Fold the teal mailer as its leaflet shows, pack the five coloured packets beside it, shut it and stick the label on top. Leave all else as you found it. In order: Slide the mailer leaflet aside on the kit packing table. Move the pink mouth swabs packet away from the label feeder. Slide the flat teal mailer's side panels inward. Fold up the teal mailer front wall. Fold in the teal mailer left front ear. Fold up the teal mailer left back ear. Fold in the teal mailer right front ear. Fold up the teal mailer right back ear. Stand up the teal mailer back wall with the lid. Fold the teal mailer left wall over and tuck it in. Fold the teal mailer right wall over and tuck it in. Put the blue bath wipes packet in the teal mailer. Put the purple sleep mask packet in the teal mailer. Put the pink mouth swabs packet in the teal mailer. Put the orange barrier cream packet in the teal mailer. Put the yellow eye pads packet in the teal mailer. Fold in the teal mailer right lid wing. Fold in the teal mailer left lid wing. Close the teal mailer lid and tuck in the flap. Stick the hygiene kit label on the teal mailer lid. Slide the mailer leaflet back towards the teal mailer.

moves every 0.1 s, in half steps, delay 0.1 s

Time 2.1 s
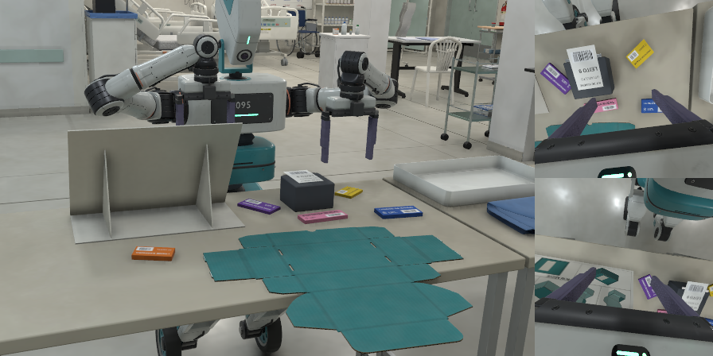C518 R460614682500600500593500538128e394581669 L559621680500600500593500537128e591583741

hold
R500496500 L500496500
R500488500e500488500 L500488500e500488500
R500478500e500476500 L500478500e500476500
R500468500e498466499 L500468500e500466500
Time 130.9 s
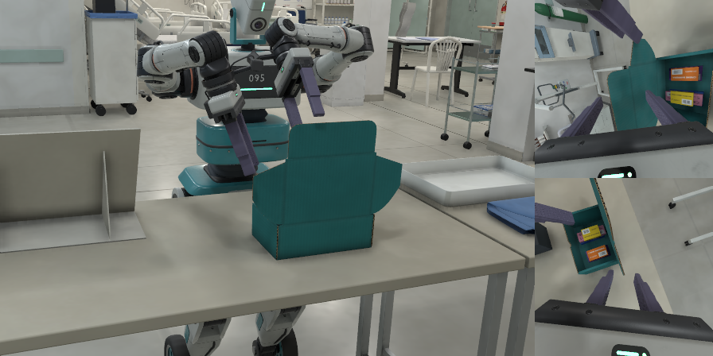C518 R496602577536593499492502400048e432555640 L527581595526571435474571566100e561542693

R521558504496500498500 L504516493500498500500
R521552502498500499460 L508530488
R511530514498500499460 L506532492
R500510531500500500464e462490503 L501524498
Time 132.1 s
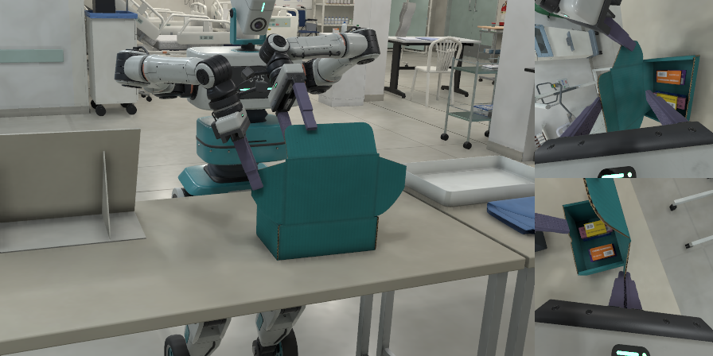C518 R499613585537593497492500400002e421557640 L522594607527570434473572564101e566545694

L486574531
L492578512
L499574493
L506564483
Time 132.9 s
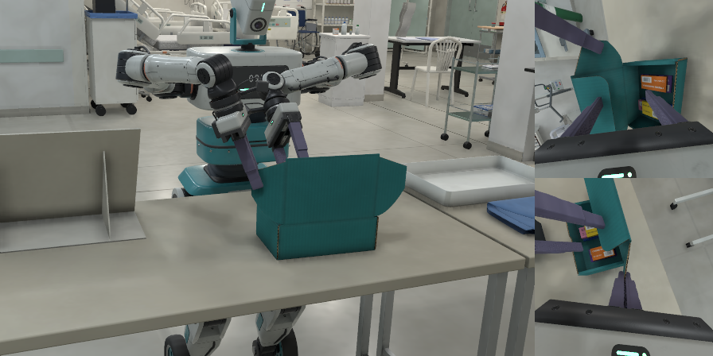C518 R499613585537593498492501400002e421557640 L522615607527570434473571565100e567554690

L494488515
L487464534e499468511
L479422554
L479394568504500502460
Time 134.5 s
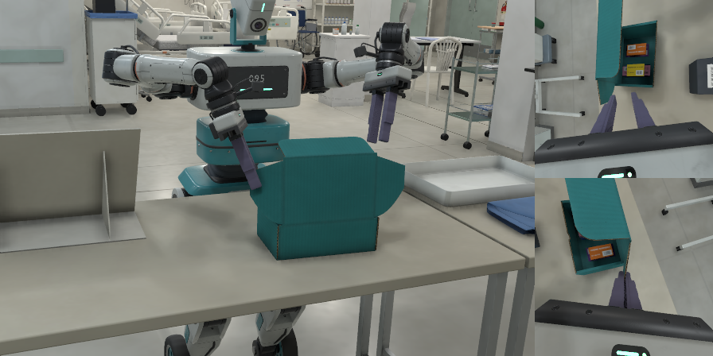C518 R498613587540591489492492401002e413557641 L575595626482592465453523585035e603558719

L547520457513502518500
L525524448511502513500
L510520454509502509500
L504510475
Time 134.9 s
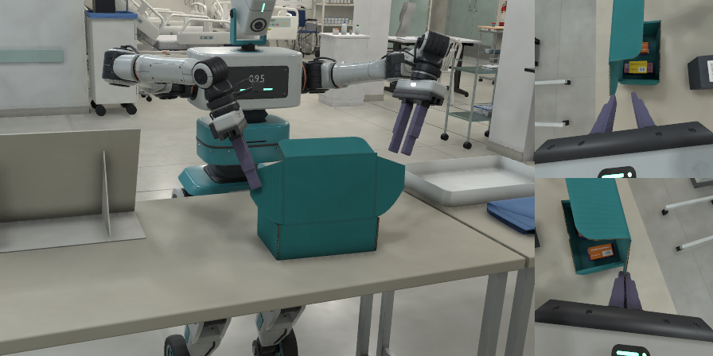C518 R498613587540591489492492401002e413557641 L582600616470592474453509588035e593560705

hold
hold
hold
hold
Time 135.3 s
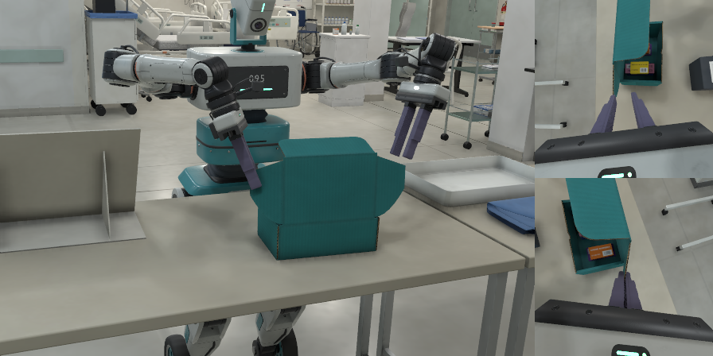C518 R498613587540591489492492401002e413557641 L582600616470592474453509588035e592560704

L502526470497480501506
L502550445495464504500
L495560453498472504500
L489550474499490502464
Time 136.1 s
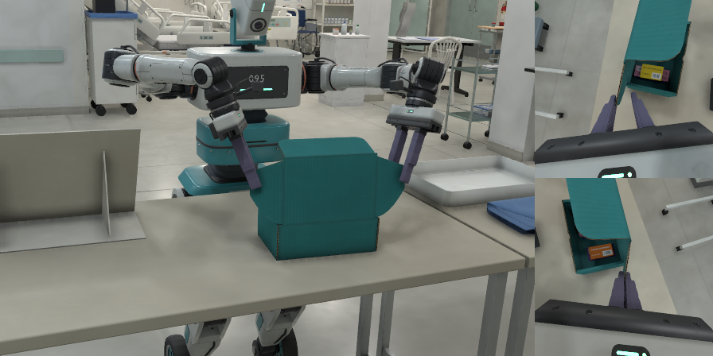C518 R498613587540591489492492401002e413557641 L579613610474591467438510578012e594566705

L492502512500500500500
R503500504501506498500 L497500505500494500500
R505500516500534496500e481476511 L488502510499470502500e526492524
R510502530501564494500 L480502517500444504500e535486545
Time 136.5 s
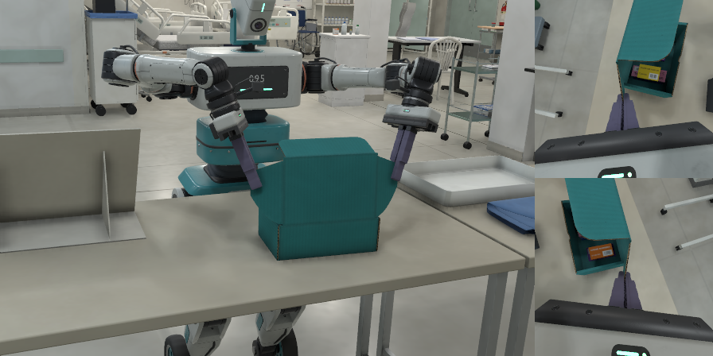C518 R499613588539591485481492402002e411555642 L577613612476590465430509571002e598566709

R513502536501576494500 L473502522499432506500e532486543
R518502534503576495500 L466504518498424508500
R522504532504574493500 L461504514500420509500
R527504527504574493500 L460502508500418509500
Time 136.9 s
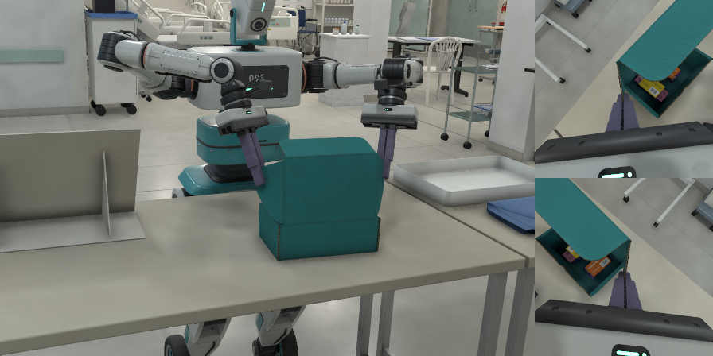C518 R502614595530589465431495428002e412546645 L570614616494589454403506523002e602562716

R528504524500574491500 L460504504495418509500
R525512526489566487500 L464512509484428505500
R518522532473554482500 L469520516469444500500
R504532531459534479500 L479530523455466495500
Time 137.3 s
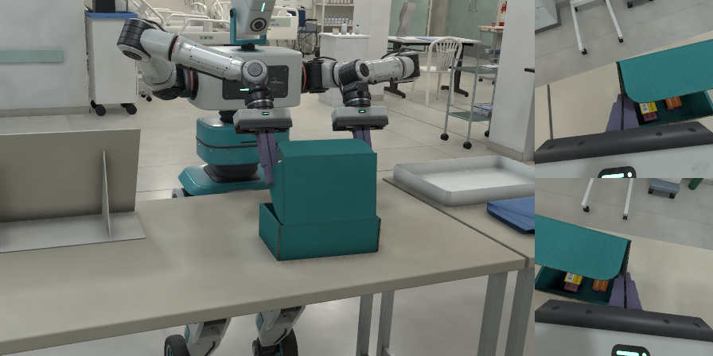C518 R508616601517582445405499469002e425539646 L562616617518581445405500470002e599560712

R494540529454516481500 L487538525451484491500
R491542522454504485500e543520491 L494540524454496485500
R492536516459498488500e542526488 L500534518461502484500
R495522509477498493500e527522491 L500520509478502491500
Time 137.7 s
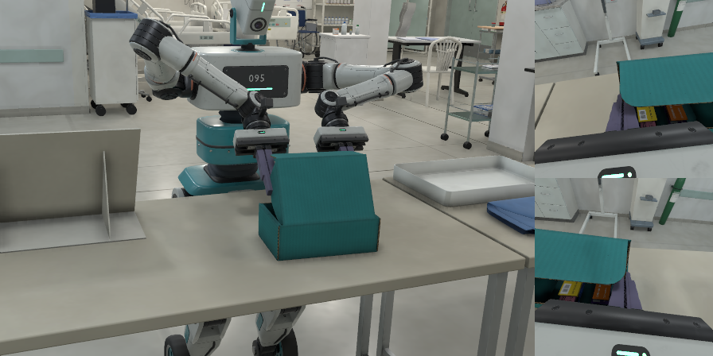C518 R507624607524555420404502473002e433542645 L560624623526555421406498467002e603569715

Re509510496 L501506503
hold
L501498498
L501498498500500500520
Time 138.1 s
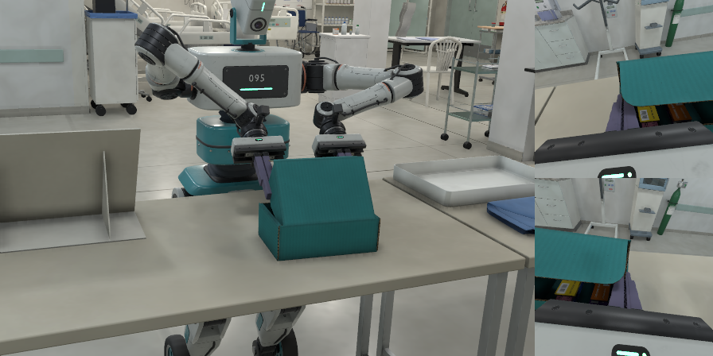C518 R507625607524553419404502472002e434543644 L560625623527553419406498467002e603570715

L504498500
L504496505
L499486520
L493476535
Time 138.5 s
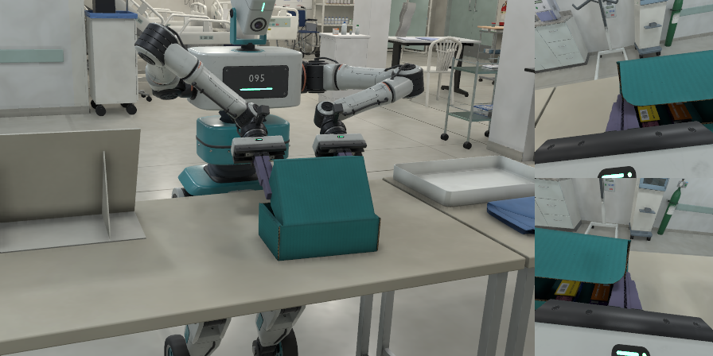C518 R507625607524553419404502472002e434543644 L560624625527553419405498467020e604570717

L487470547e508476515
L499466546503500504478e513474527
L544464529516504513500e536472575
L578460506528508524500e544466603
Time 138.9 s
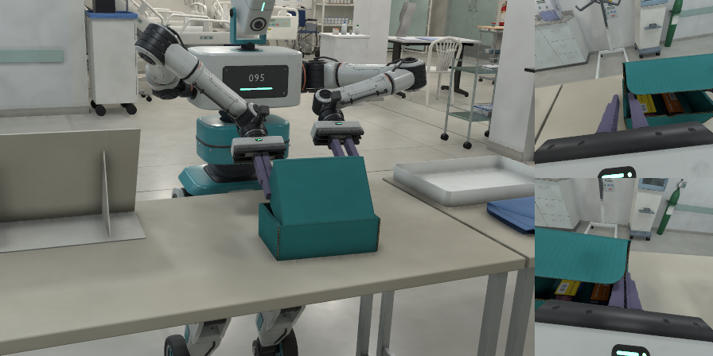C518 R507625607524553419404502473002e434543644 L562617633524558422405496468021e609564726

L566452476533512533500
L535444450534512535500
L508444437534512535500
L493446436530512533500
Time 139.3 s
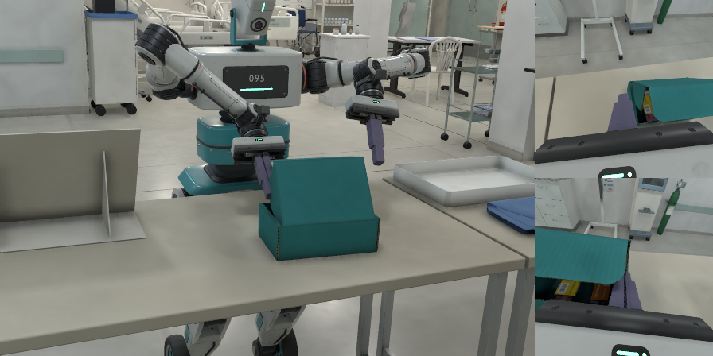C518 R507625607524553419404502473002e434543644 L572605625501578438406479473000e610557731

L485456438528512533500
L468474445528512533500
L452490448528512533500
L437506452526512532500
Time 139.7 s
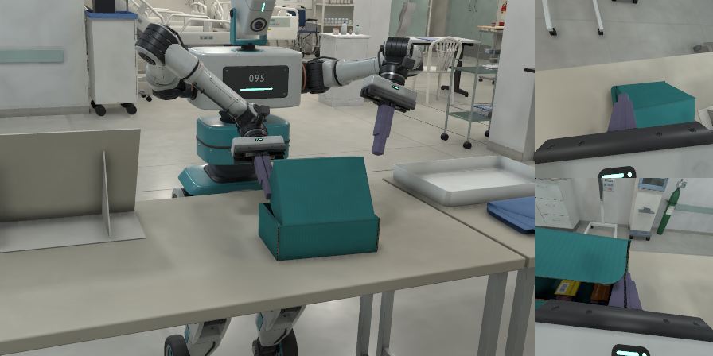C518 R507625607524553419404502473002e434543644 L565599612474587458411462476000e598556712

L420524454524510528500
L413532455519506521500
R500500500500500500520 L413532455511504514500
R498500499 L437534479505502507500
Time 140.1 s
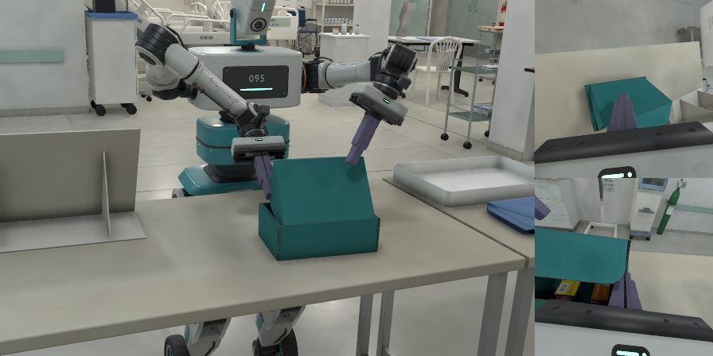C518 R507625607524553419404501473002e434543644 L546605603457586473417451475000e579561694

R496500498 L467538512
R493494510 L492528525
R491482527 L499514515
R486472540
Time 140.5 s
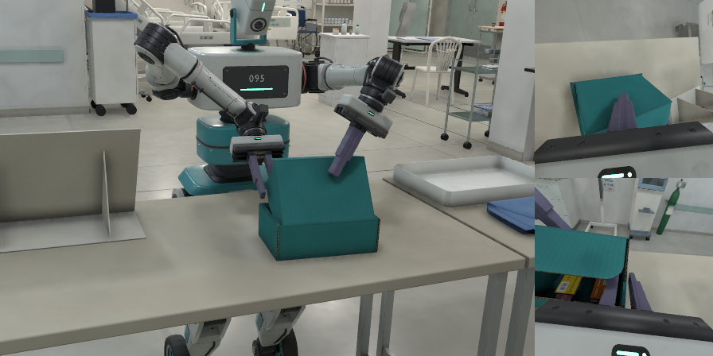C518 R505623610524553419404501473022e433541645 L541610605456586473417450475000e583564697

R481470546501500498478e489474512
R484474570510498498500e489470517 L502504501
R493486602523498498500e489470517
R507472591534496499500
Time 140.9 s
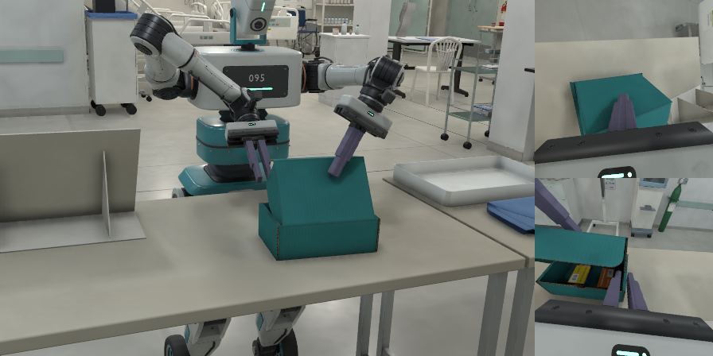C518 R502618626526559424404505472000e430535648 L541610605456586474417450475000e583564697

R526438549543496500500
R550424517546494499500
R570432500542492497500
R584456489538494497500
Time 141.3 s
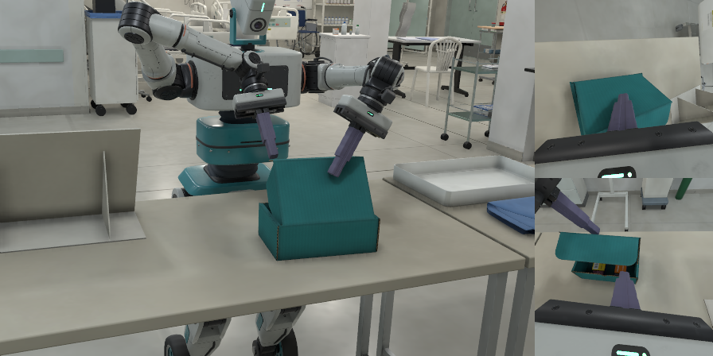C518 R512604632529579446405515471000e422531651 L541610606456586474417450475000e583564697

R595480486531496496500
R575496489520496497500e553512489
R534500495
hold
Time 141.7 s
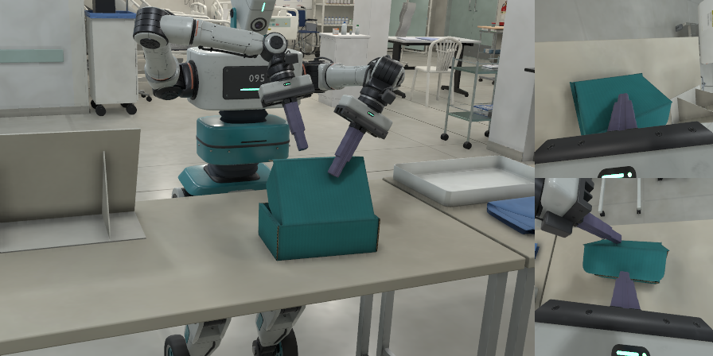C518 R526602630531587461406520472000e431533649 L541610605456586474417450475000e583563697

hold
R498506499500500500500
R498532504500502500500 L501508507
R498560508500504500500 L497514514
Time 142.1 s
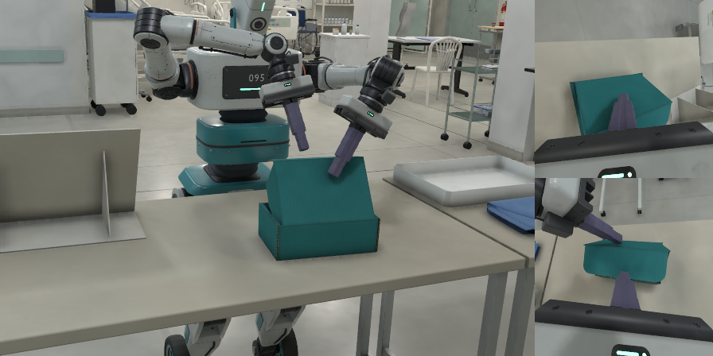C518 R526604630531586460406521472000e431534649 L541610606456586474417450475000e584564697

R499566506 L495518518
R502558501 L496518516
R502550492 L497518514
R504542488 L497520514
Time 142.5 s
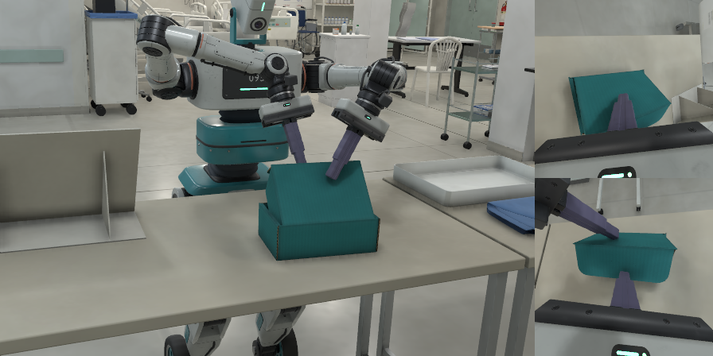C518 R526617630530586460406521473000e434539646 L540613609456586473417450475000e588565700

R504534484 L498520513
R506524480 L499518511
R505514478 L499514506
R506502476e502500501
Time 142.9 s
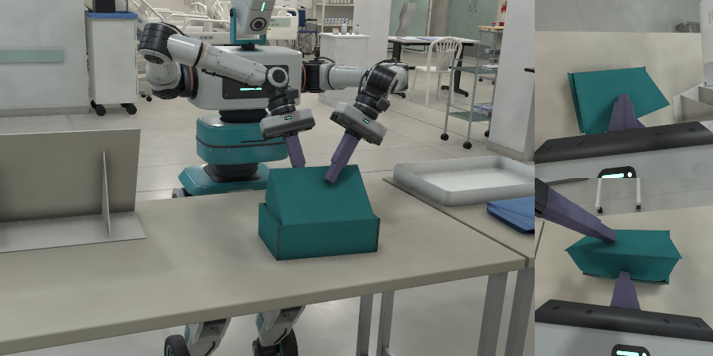C518 R527623627530587460406521473000e435542645 L540616611456586473417450475000e590566701

R504498484
hold
hold
R499514502 L499512506
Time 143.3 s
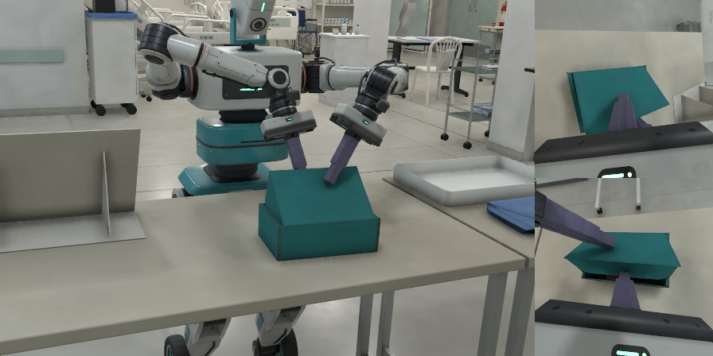C518 R527623625530587460406521473000e435542645 L540616611456586473417450475000e590566701

R499528506500498500500 L498522513
R499534506 L497526514
R498530508 L498526513
R494510517 L498522508
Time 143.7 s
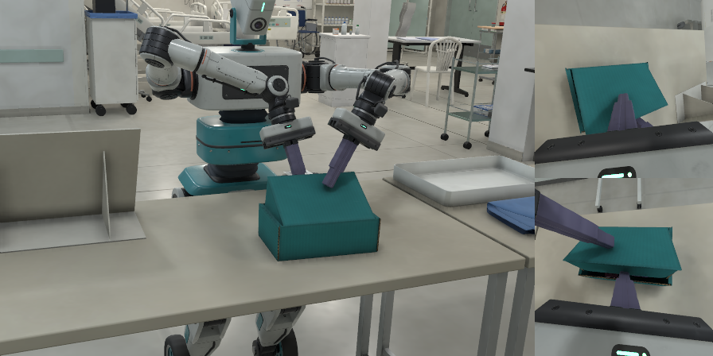C518 R527629627531587461406521473000e436545644 L539620614456586473417450475000e592568703

R490484529 L499520506
R475454536 L499522506
R464442540 L499528506
R474460525e469496500 L500520504
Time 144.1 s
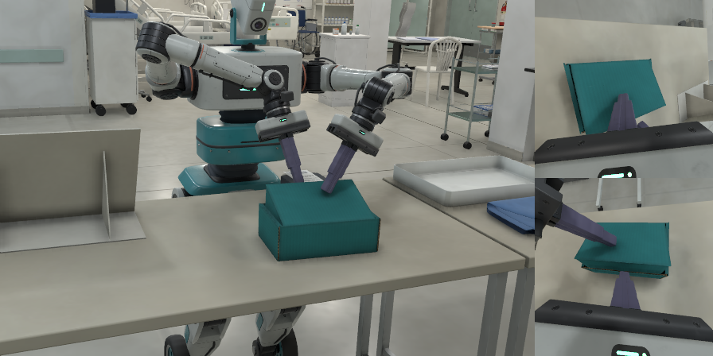C518 R522621634531586460406521472000e431540646 L538625615456586474417450475000e593570704

R491486509e484538483
Re493560474 Le500494500
Re495566475
Re498564479
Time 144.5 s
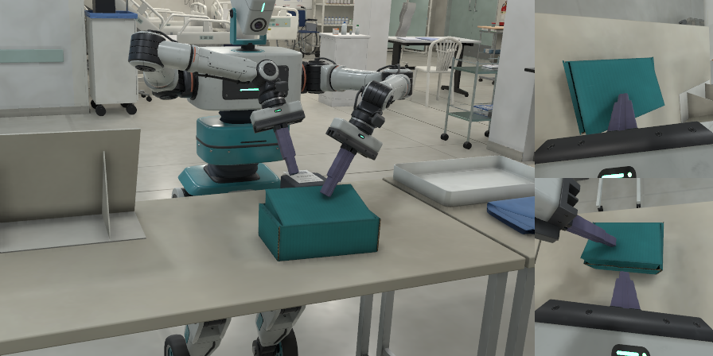C518 R521619636531587461406521472000e429550641 L538626615456586474417450475000e593570704

Re498566481
R501500498497498501527e506566485
R514498498481484511500e530536493 L502514501
R533492497459462524500e558488505 L500530504
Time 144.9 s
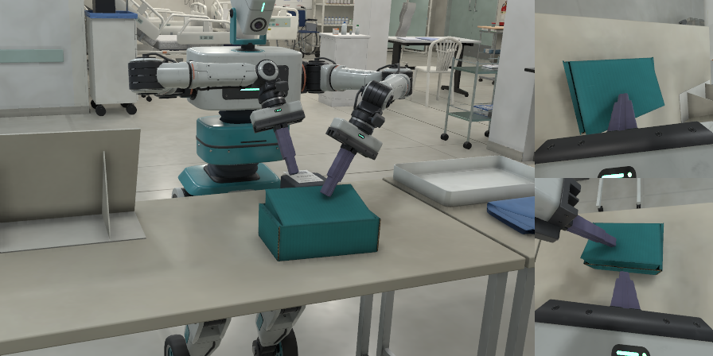C518 R522619635530585457407516467000e431562638 L538626616456586474417450475000e593570704

R546488494444450534500 L500542504
R547486492441448537500 L501546503
R547486492442450538500 L500532500
R547484495443452541500
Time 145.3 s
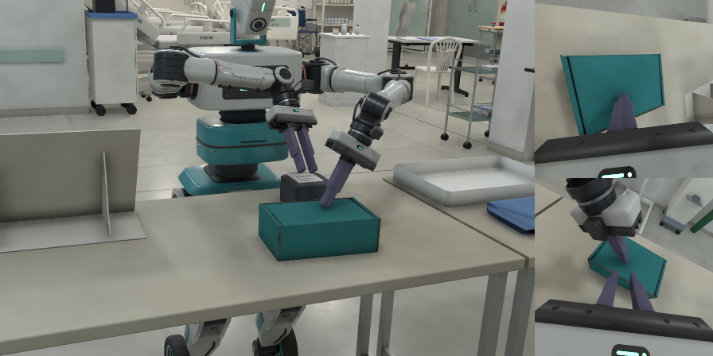C518 R532616634530570435428471437027e447554642 L538633616456586473417450475000e594573705

R547484495443454545500 L500490500
R547484495442458547500 L503460499
R547482497441464549500 L526440493498498495500
R546482501442468551500e582470560 L559444485497498487500
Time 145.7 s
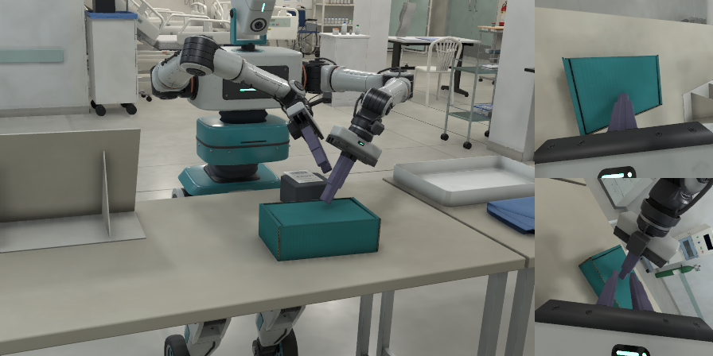C518 R542613633532548418467424443027e464547651 L541627616458587473417451474000e594570705

R547482500441470553500e577474564 L582454481498498486500
R547482500441470553500e564496551 L587456479499498484500
R533488501458478537500e536514523 L584456480498496483500
R513496500483492516500 L583456479498496483500
